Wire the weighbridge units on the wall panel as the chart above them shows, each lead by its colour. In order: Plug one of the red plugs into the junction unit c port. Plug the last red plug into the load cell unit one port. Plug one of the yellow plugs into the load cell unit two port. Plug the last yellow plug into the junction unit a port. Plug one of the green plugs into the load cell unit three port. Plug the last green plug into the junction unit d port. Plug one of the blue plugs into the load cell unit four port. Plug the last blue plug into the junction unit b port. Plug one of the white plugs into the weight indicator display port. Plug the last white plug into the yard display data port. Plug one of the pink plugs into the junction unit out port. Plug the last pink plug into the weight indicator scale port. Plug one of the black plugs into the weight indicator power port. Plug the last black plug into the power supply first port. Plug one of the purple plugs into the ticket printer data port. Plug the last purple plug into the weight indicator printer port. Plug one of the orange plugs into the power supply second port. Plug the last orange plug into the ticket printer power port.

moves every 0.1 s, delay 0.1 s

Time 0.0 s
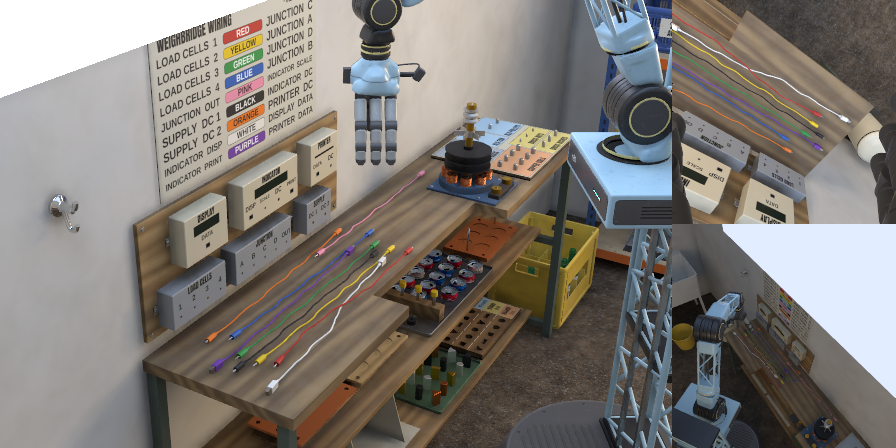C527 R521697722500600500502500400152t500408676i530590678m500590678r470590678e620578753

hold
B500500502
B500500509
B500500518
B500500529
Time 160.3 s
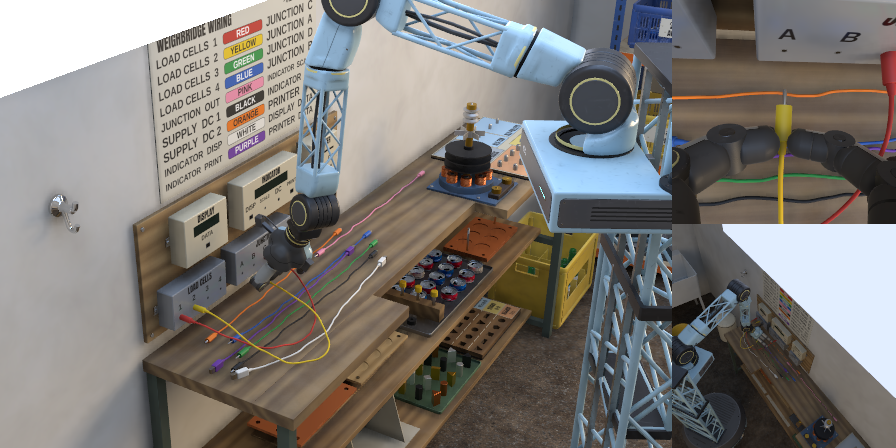C527 R460793741459583537557492582005t500484659i530599674m500512661r470600674e510622722

Rt500520487i500498501r500497501
R499501502t500517489i500495502m500473481r500495503
Rt500514492i500494503m500478486r500494503
Rt500512493m500481489
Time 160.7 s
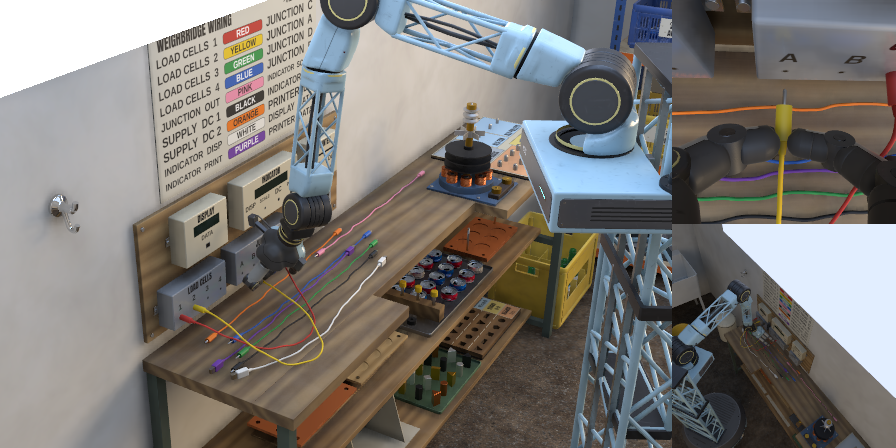C527 R457794743459583537557492582005t500485659i530596676m500513661r470596675e510624723

Ri500499501r500498501
hold
Rt500515491i500501499m500477485r500501500
R499499501t500515490m500476484r500499500
R497499502t500512493i500499500m500481488
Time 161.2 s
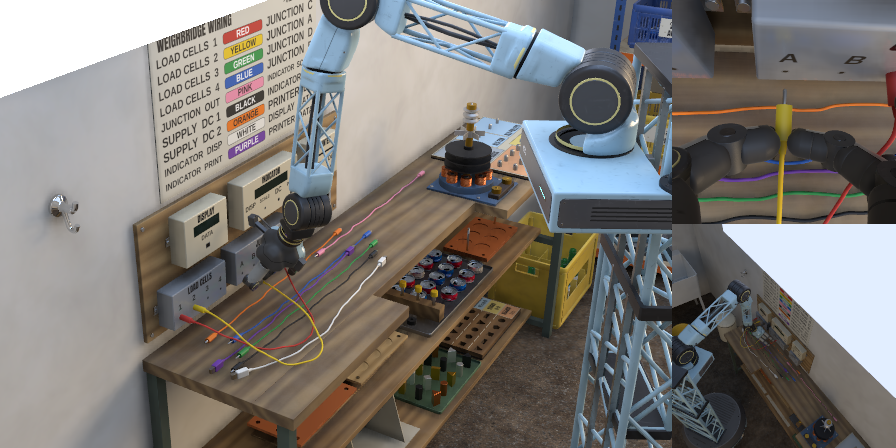C527 R457794743459583537557492582005t500485659i530594677m500513662r470595676e510624723

R495498503
R495498503t500514491i500501500m500477485r500501500
R495498503t500516490m500474483
R496499503t500518488m500472480
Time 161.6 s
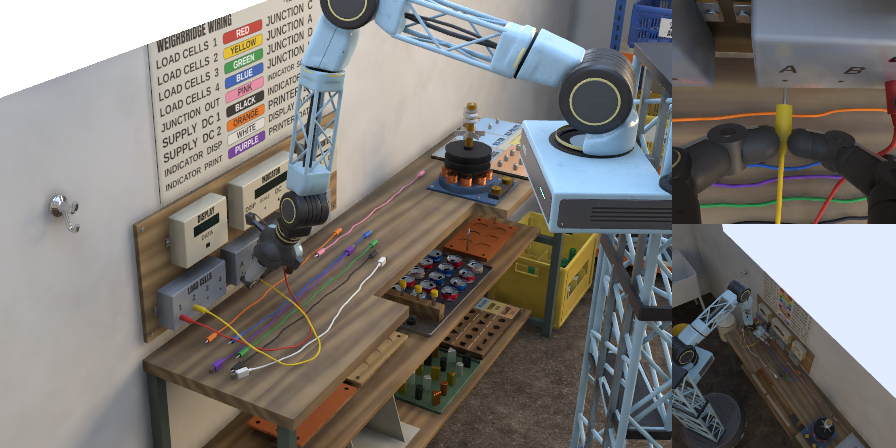C527 R456793744459583537557492582004t500485659i530594677m500513662r470594677e510624723

R497499503t500520486m500469477
R497498503t500522484m500466473
R497498503t500523483m500465472
R497499503
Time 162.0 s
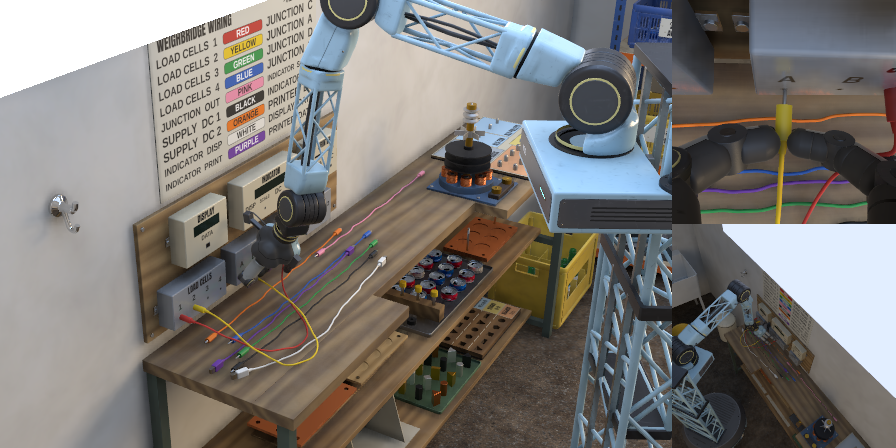C527 R454793745459583537557492582004t500485659i530595676m500512662r470594677e510624723

R497499503
hold
hold
hold
R500499502503499503500
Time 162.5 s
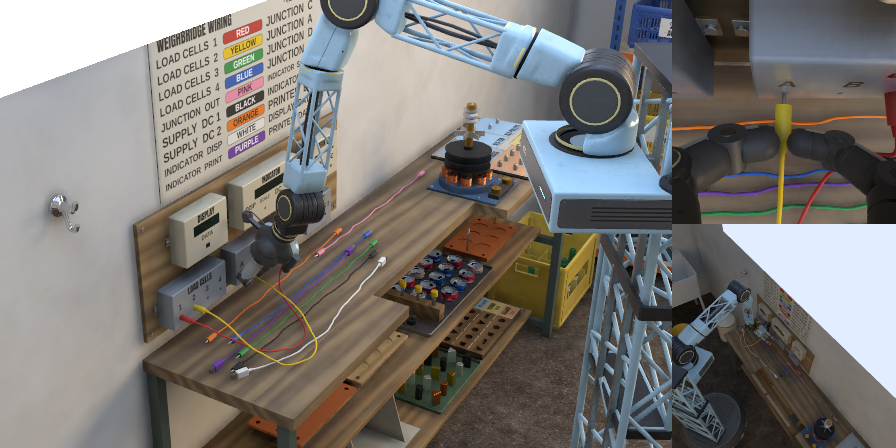C527 R454793745459583537557493582004t500485659i530595676m500512662r470593677e510624723

R500500502507498509500
R501501501511497514500
R501501501512497517500
R501500500513498518500
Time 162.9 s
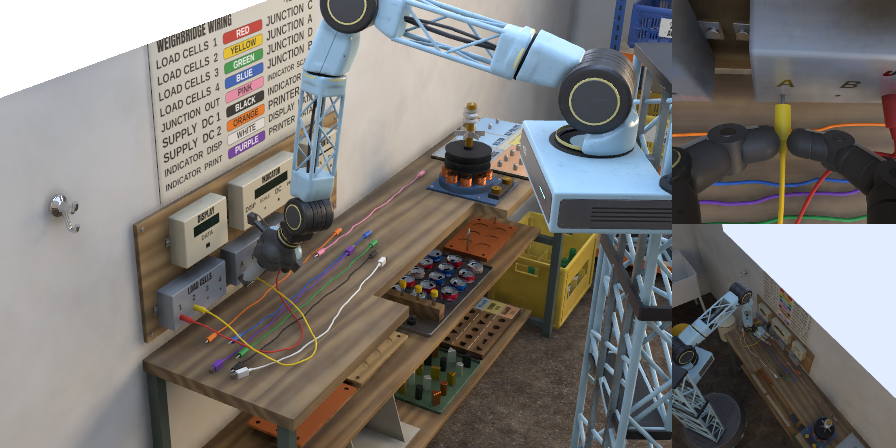C527 R454793745450576542557492582004t500485659i530595676m500512662r470593677e510628725

R501500500513498518500
R501501500513497517500
R501501500513497517500
R501501500513497517500
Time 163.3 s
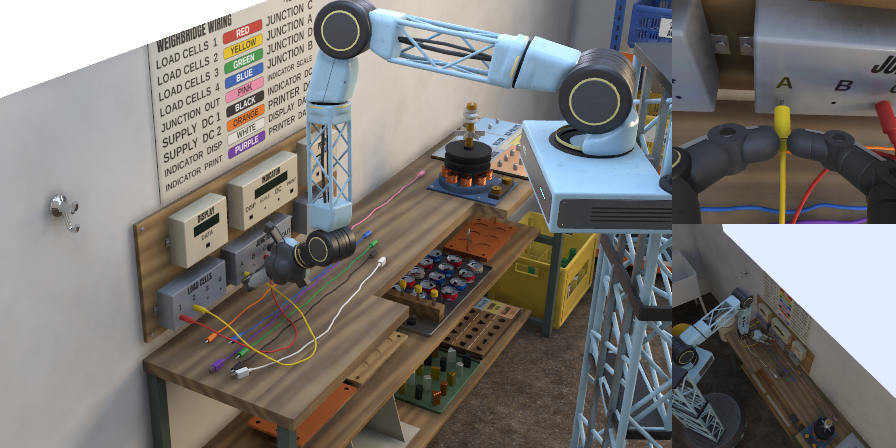C527 R454793746434554552557492582004t500485659i530595676m500512662r470594677e507642724

R500502500513497517500
R500502500511498514500
hold
R500499501502499503500
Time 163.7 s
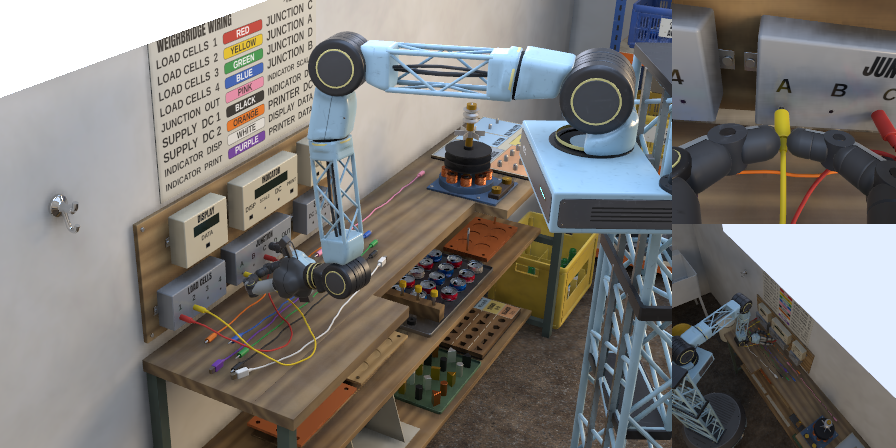C527 R454793746423530556557492582004t500485659i530595676m500512662r470595676e504659720

hold
R500500501501499500500
hold
hold
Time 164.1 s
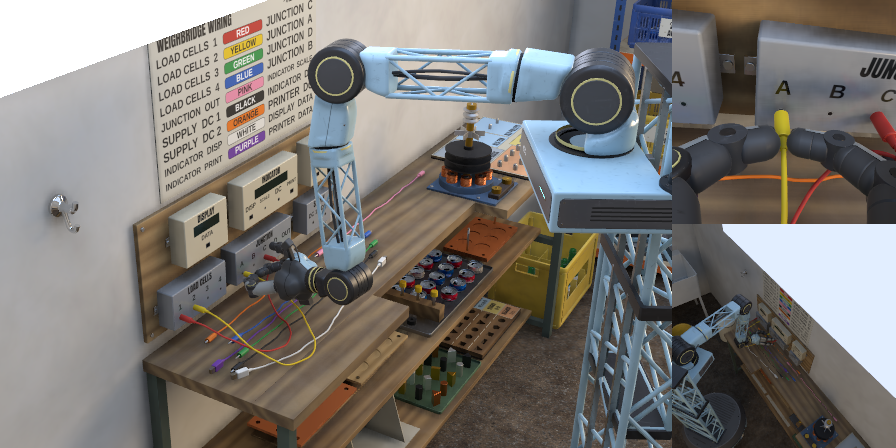C527 R454793746422527556557493582004t500485659i530595676m500512662r470595676e504661720

R498499501
R496499502
R494499504
R493500504
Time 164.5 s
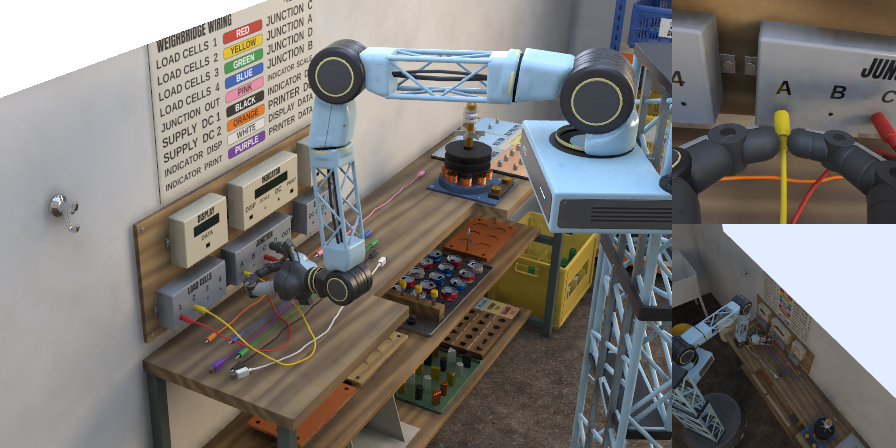C527 R454793746422526557557492582004t500485659i530595676m500512662r470595676e504661719

R492499505
R491499505
R492499505
hold
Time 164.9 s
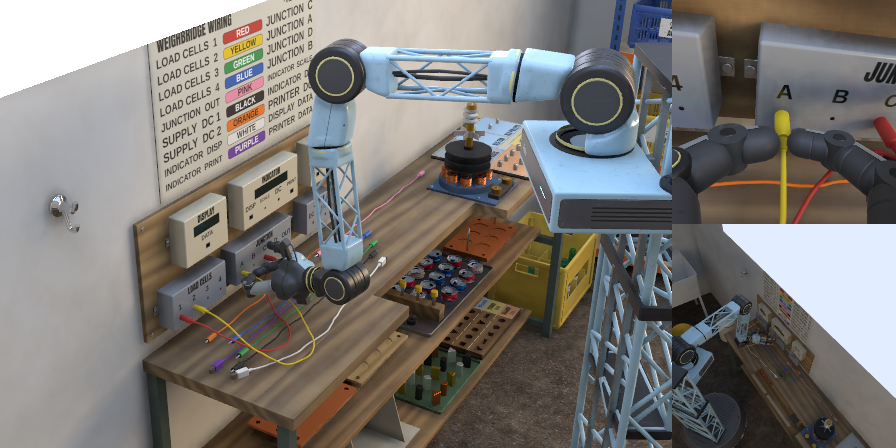C527 R452793746422527557557492582004t500485659i530595676m500512662r470596676e504661720

hold
R495499503t500522485i500502499m500466474r500501499
R497499502t500513491i500513493m500478485r500511494e499499497
R498499502t500502497i500521487m500496495r500523485e499499497
Rt500497498i500522486m500504498
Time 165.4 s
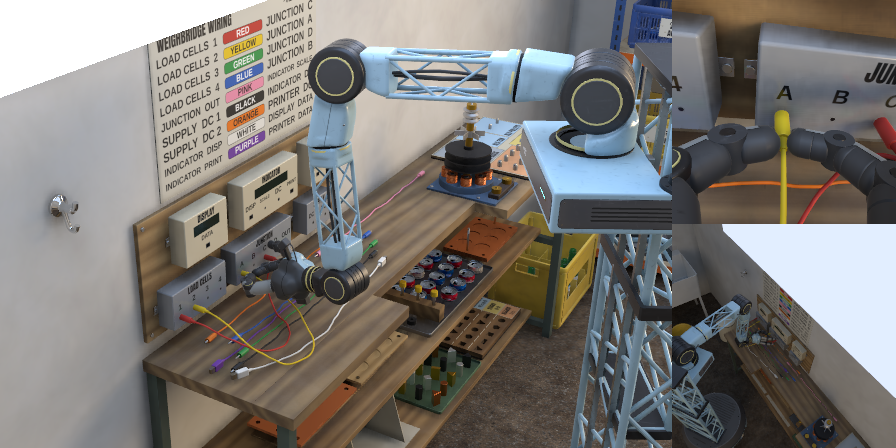C527 R452793746422527557557492582004t500485659i530601673m500512662r470601673e504661719

Rt500496499i500516489m500505499r500519487
Ri500510492m500505500r500512490
R501501499i500507494m500503500r500507495
Rt500499500m500501500r500501499
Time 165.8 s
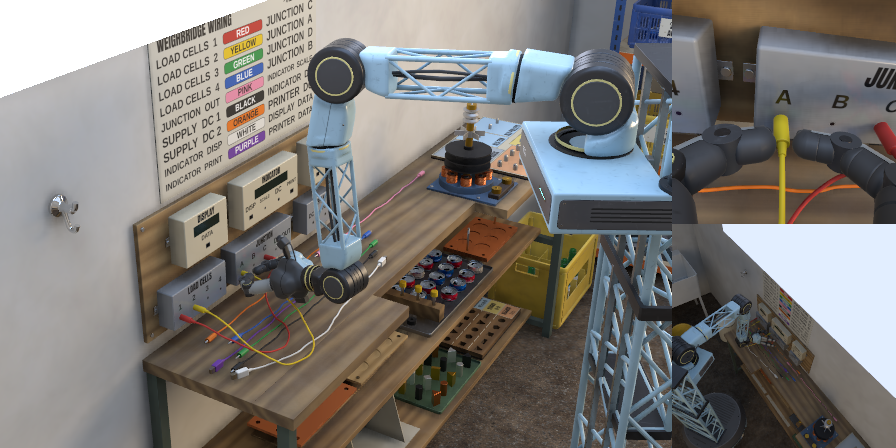C527 R452793747422526556556492582012t500482658i530621660m500517660r470624658e504660719

Rm500499500r500502498
Rr500500499
R501501499
hold
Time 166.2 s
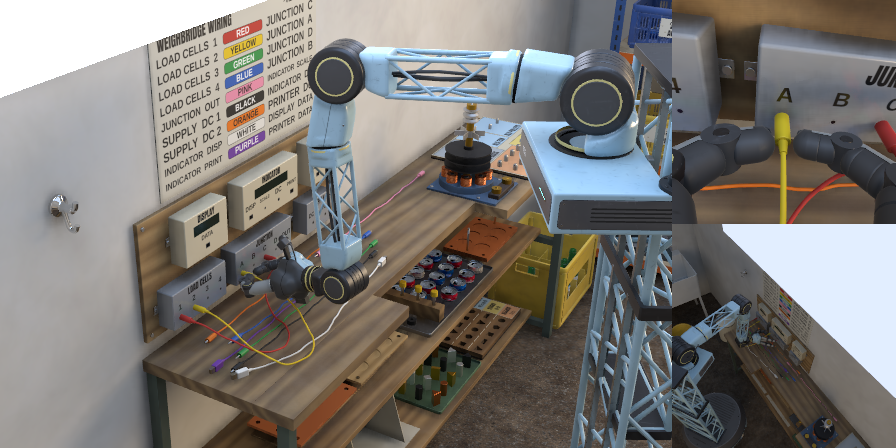C527 R452793747422526556556492582012t500481658i530624657m500517660r470624657e504661719

hold
Rr500500501
Rr500500501
Rr500500501
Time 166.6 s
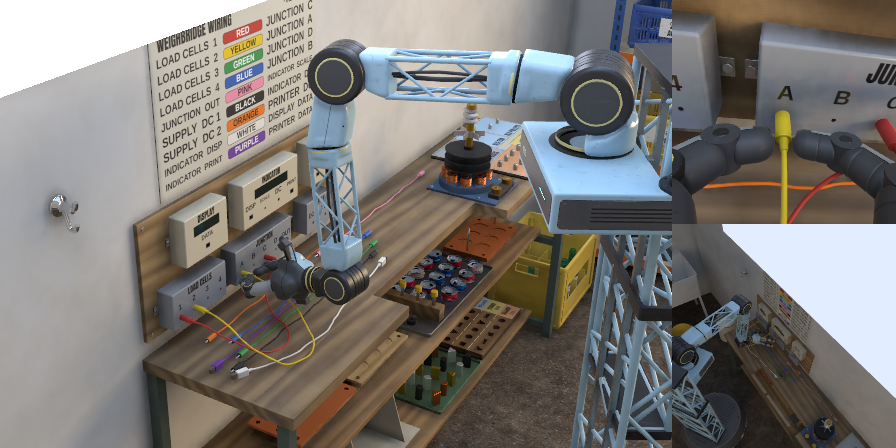C527 R452793747422526556556492582012t500481658i530624657m500516660r470625656e504661719

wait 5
R499499501
hold
hold
hold
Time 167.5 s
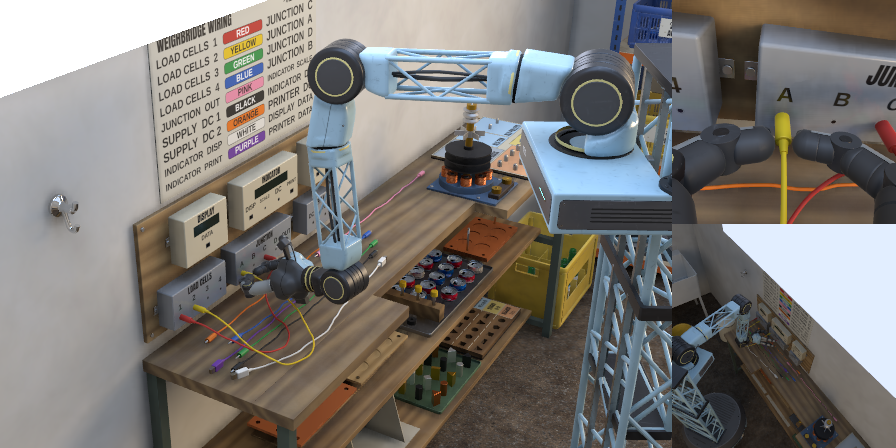C527 R452793747422526556556492582012t500481658i530624657m500516660r470624657e504661719

R507492496
R514484492
R522478491499503499500
R526479497497506499500
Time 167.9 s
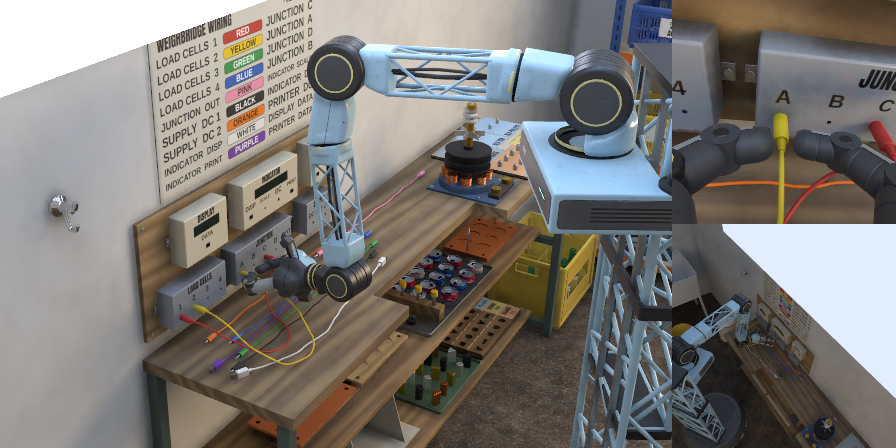C527 R454790745422527556556492582012t500481658i530624657m500516660r470624657e504658719

R529484510495511499500
R531491524492515499500
R531496532491518498500
R531498534491518498500
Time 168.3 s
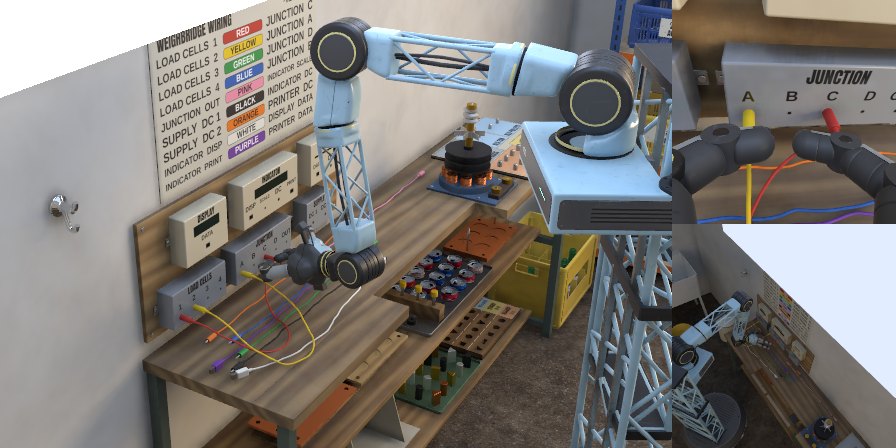C527 R466784749430532564567496574012t500481658i530624657m500516660r470624657e506649724

R530499533491518498500
R531498533490519498500
R530499533490519497500
R530499534490519497500
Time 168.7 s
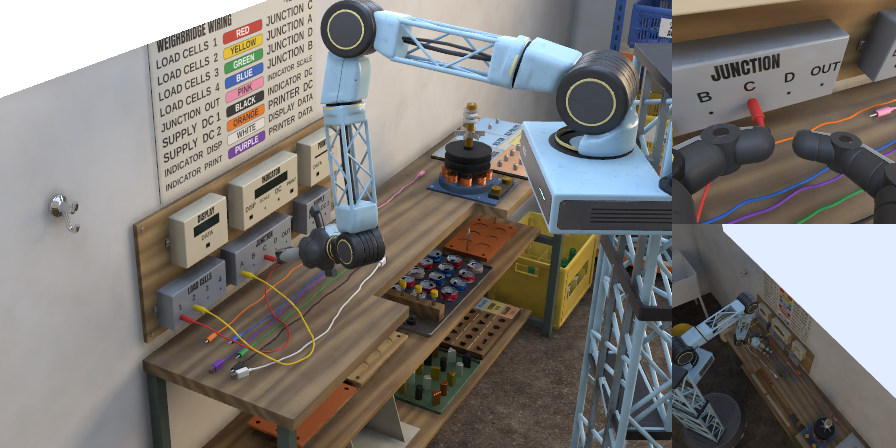C527 R479784762449543574583503556012t500481658i530625657m500516660r470624657e512642738

R530501533490518497500
R530503533490518497500
R530505533491518497500
R530507533491519498500
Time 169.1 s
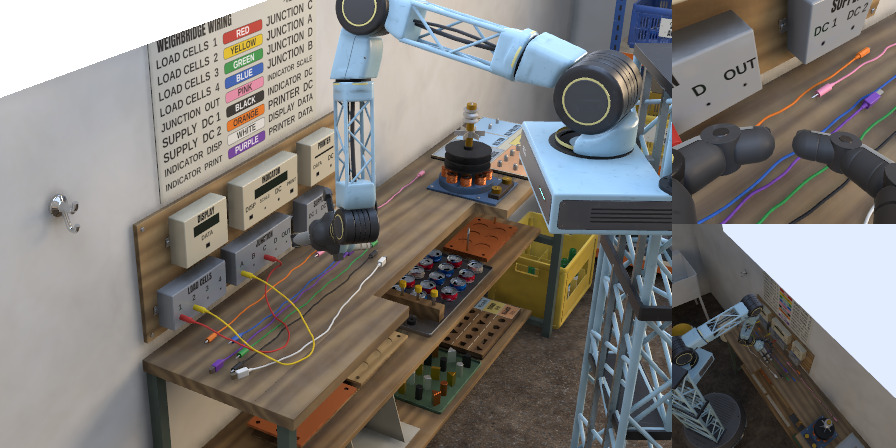C527 R491784776470555578595506532012t500481658i530625657m500516660r470624657e520635751

R529508533490519498500
R529510534490518497500
R530511533490518497500
R530512532490518497500
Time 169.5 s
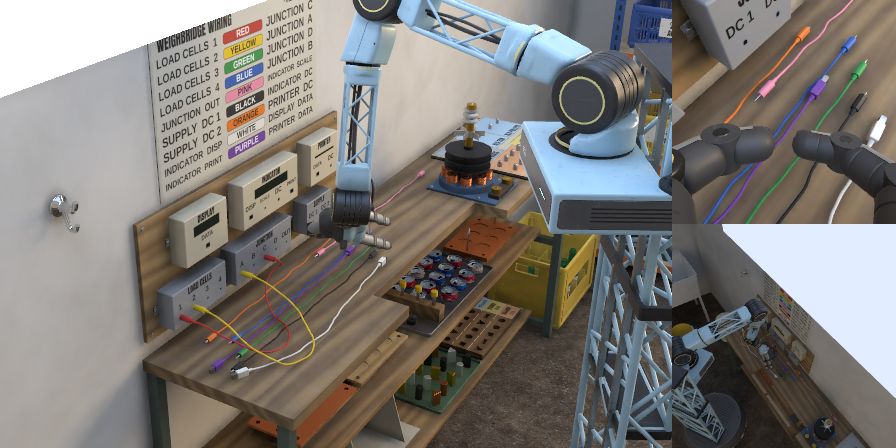C527 R504788790492565575600505506012t500481658i530625657m500516660r470624657e529632762

R529511533490518498500
R529510534490518498500
R530511534490518498500
R530511533490518497500
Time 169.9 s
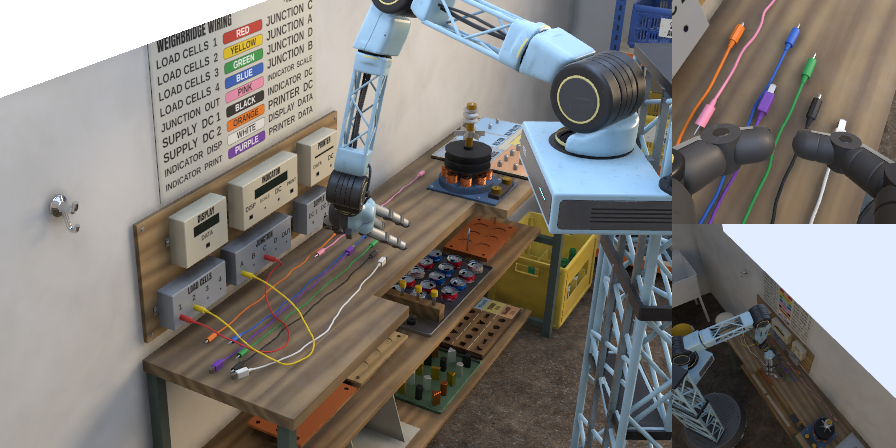C527 R516793803512575565598501480012t500481658i530625657m500516660r470624657e539632773

R529513533490518497500
R526515533491517498500
R517520529493513499500
R506523524495509499500
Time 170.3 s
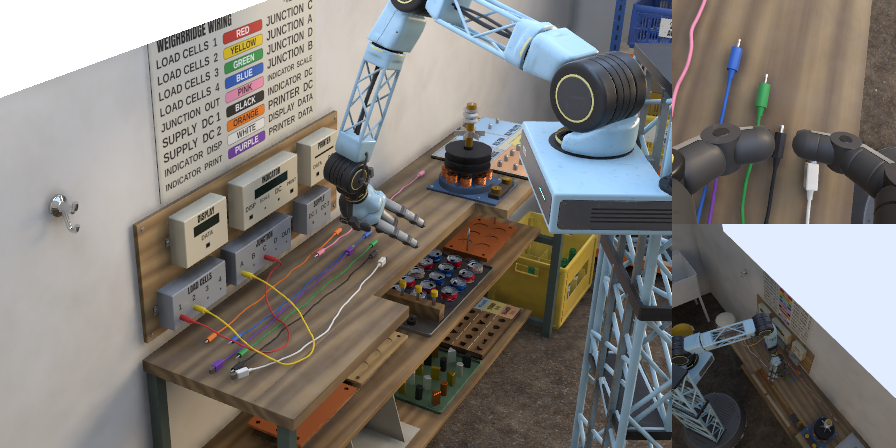C527 R528798816529582549590494457012t500481658i530625657m500516660r470624657e550635784

R497524516
R493521511
R495513505
hold
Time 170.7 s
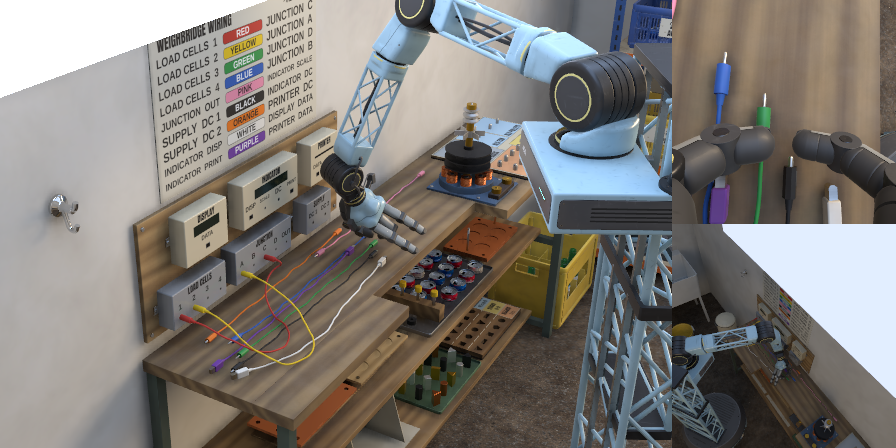C527 R528808824534584543586491450012t500481658i530625657m500516660r470624657e553645788

hold
hold
hold
R497505502e503507503
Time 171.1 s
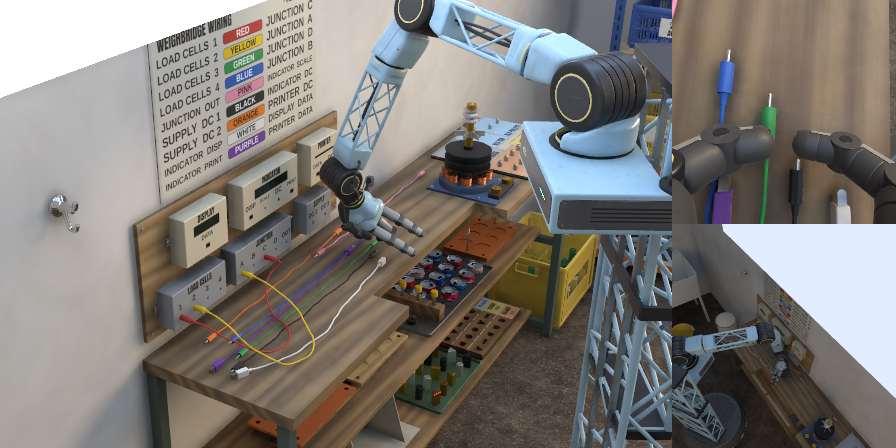C527 R528809824534584543586491450012t500481658i530625657m500516660r470624657e552647788

R494510504e499513501
R494513504e499516501
R495513502e497514499
R498511501
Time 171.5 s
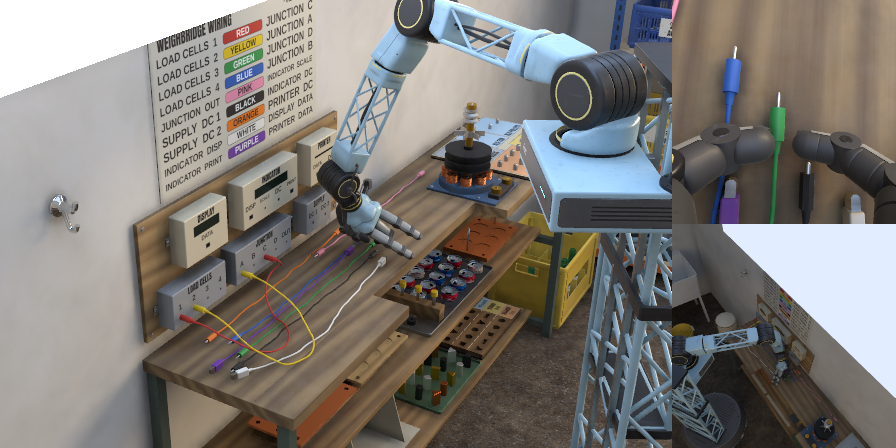C527 R526812826534584543586491450012t500481658i530625657m500516660r470624657e552651788

R500509501
R500505500
hold
R501503499500500500500t500499502
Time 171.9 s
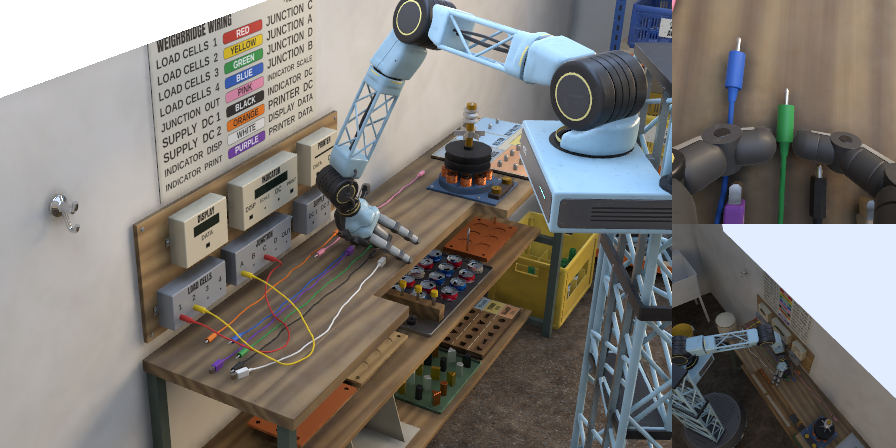C527 R526815826533584544586491450011t500482657i530625657m500516660r470624657e552654788

hold
Rr500501499
hold
R501502499r500501499
R501501499t500498503r500499500
hold
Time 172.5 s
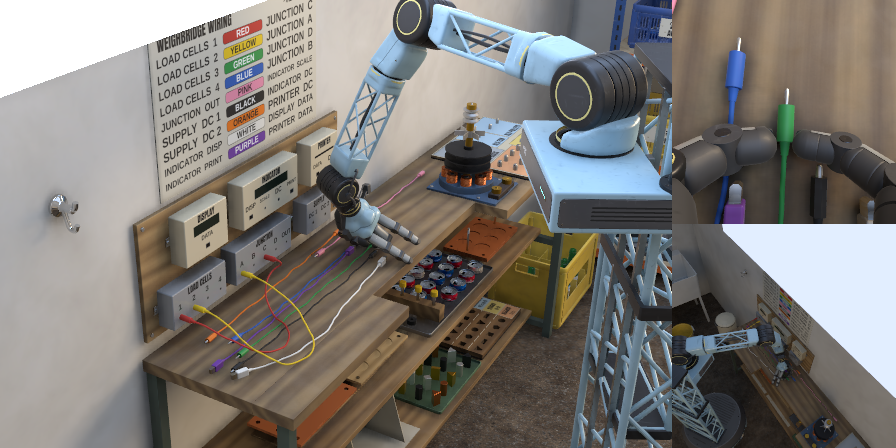C527 R526815826533584544586492450011t500482657i530625657m500516660r470625656e552653788

Rt500498503
Rr500501500
Rt500497502
Rt500500501m500498500
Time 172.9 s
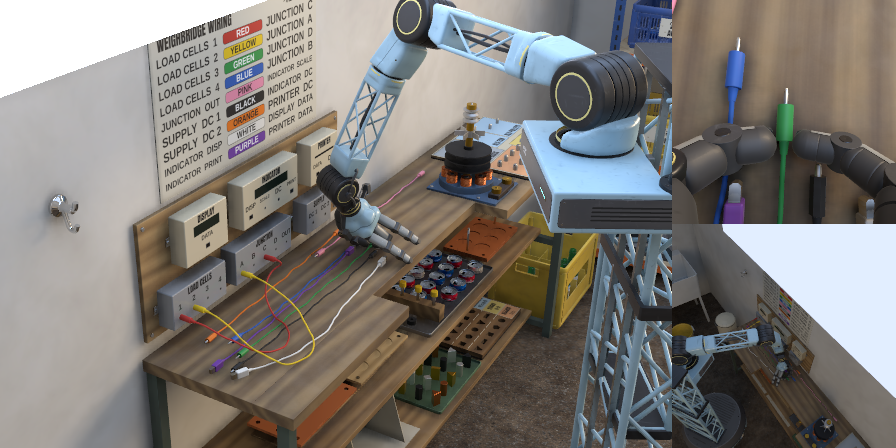C527 R526815826533584544586492450011t500482658i530625657m500516660r470625656e552653788

Rt500504500m500495500
hold
Rt500504500m500495500
Rt500501499i500500501m500497498
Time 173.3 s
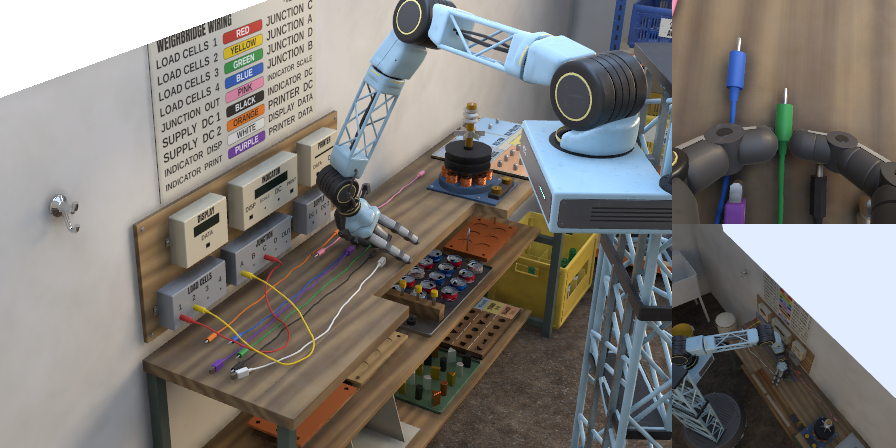C527 R525815826533584544586492450006t500484658i530625657m500513660r470625657e552653788

Rt500502498i500496503m500494497r500498502
Rt500503498i500495505r500496503
Ri500494505r500496504
Ri500494505m500494497r500496504
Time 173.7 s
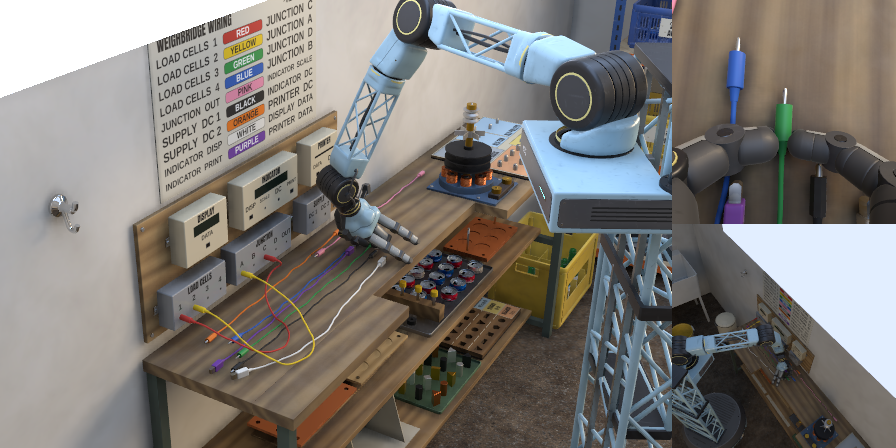C527 R526815826533584544586492450006t500484657i530622659m500513660r470624658e552653788

Rt500504498i500496503m500493496r500493506
Rt500505498i500495504m500492496r500495504
Ri500495504r500495504
Rt500506497i500495504m500491495
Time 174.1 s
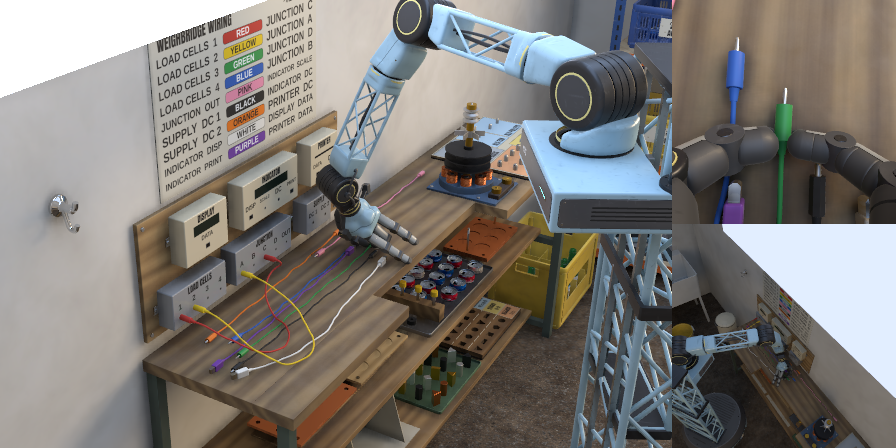C527 R526815826534584543586491450006t500484658i530616664m500513660r470621661e552654788

hold
Rt500507497m500489495r500496503
hold
Rt500508496m500488493r500496503
